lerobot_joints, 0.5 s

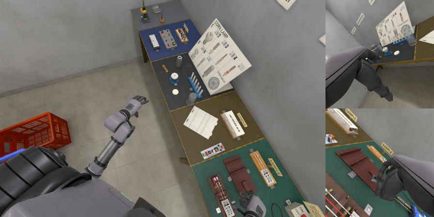R joints -44 34 107 -21 -35 71, 266 -460 78, 9 -6 -99, 89 -44 11, 2, tips 15 34 108, 22 57 109, 5 45 63, -12 43 56, -28 40 51. L joints -29 6 124 1 -38 5, 379 291 160, 34 0 -94, -94 0 -34, 96, tips 15 12 123, 26 -105 124, 5 -106 125, -16 -106 122, -40 -102 103. Torso joints 598. Base. Camera 208 29 885, 31 19 -93, 52 -85 0
{"right_j1.pos": -43.9, "right_j2.pos": 33.8, "right_j3.pos": 107.4, "right_j4.pos": -20.8, "right_j5.pos": -34.5, "right_j6.pos": 71.0, "right_grip.pos": 2, "right_thumb_x.pos": 15.5, "right_thumb_y.pos": 33.7, "right_thumb_z.pos": 107.9, "right_index_x.pos": 21.8, "right_index_y.pos": 57.3, "right_index_z.pos": 109.4, "right_middle_x.pos": 5.0, "right_middle_y.pos": 44.9, "right_middle_z.pos": 62.7, "right_ring_x.pos": -11.8, "right_ring_y.pos": 43.0, "right_ring_z.pos": 55.9, "right_little_x.pos": -27.7, "right_little_y.pos": 40.2, "right_little_z.pos": 51.0, "left_j1.pos": -28.8, "left_j2.pos": 5.9, "left_j3.pos": 124.0, "left_j4.pos": 0.8, "left_j5.pos": -38.1, "left_j6.pos": 5.1, "left_grip.pos": 100, "left_thumb_x.pos": 15.1, "left_thumb_y.pos": 12.0, "left_thumb_z.pos": 123.1, "left_index_x.pos": 25.9, "left_index_y.pos": -105.5, "left_index_z.pos": 124.4, "left_middle_x.pos": 5.0, "left_middle_y.pos": -106.2, "left_middle_z.pos": 125.3, "left_ring_x.pos": -16.1, "left_ring_y.pos": -106.4, "left_ring_z.pos": 121.7, "left_little_x.pos": -39.7, "left_little_y.pos": -102.0, "left_little_z.pos": 103.2, "t1.pos": 597.6, "forward.pos": 0.0, "left.pos": 0.0, "turn_left.pos": 0.0}

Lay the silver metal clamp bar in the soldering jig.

{"right_j1.pos": -51.0, "right_j2.pos": 42.2, "right_j3.pos": 111.2, "right_j4.pos": 5.0, "right_j5.pos": -17.9, "right_j6.pos": 32.3, "right_grip.pos": 0, "right_thumb_x.pos": 16.9, "right_thumb_y.pos": 40.8, "right_thumb_z.pos": 104.9, "right_index_x.pos": 20.8, "right_index_y.pos": 49.5, "right_index_z.pos": 105.1, "right_middle_x.pos": 5.0, "right_middle_y.pos": 45.0, "right_middle_z.pos": 62.6, "right_ring_x.pos": -11.6, "right_ring_y.pos": 42.3, "right_ring_z.pos": 55.8, "right_little_x.pos": -27.3, "right_little_y.pos": 39.4, "right_little_z.pos": 51.7, "left_j1.pos": -28.8, "left_j2.pos": 5.8, "left_j3.pos": 124.0, "left_j4.pos": 0.7, "left_j5.pos": -38.1, "left_j6.pos": 5.1, "left_grip.pos": 100, "left_thumb_x.pos": 15.0, "left_thumb_y.pos": 11.9, "left_thumb_z.pos": 123.1, "left_index_x.pos": 25.9, "left_index_y.pos": -105.4, "left_index_z.pos": 124.4, "left_middle_x.pos": 5.0, "left_middle_y.pos": -106.2, "left_middle_z.pos": 125.3, "left_ring_x.pos": -16.1, "left_ring_y.pos": -106.4, "left_ring_z.pos": 121.7, "left_little_x.pos": -39.7, "left_little_y.pos": -102.0, "left_little_z.pos": 103.2, "t1.pos": 597.6, "forward.pos": 0.0, "left.pos": -0.1, "turn_left.pos": 0.0}
